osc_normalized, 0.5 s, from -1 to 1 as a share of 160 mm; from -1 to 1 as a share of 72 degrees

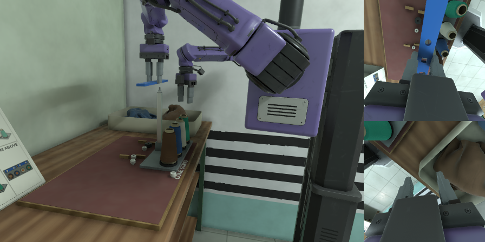R 454 -239 186, 0 0 -100, 91 -41 0, 50. L 476 17 290, 0 0 -100, -98 -18 0, 28. Base. Camera 62 762 341, 37 -90 -23, -92 -38 3

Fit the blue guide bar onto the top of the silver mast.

[0.000, 0.000, 0.000, 0.000, 0.000, 0.000, -0.07, -0.124, 0.037, -0.018, 0.000, 0.000, 0.000, 1.00, 0.000, 0.000, 0.000]
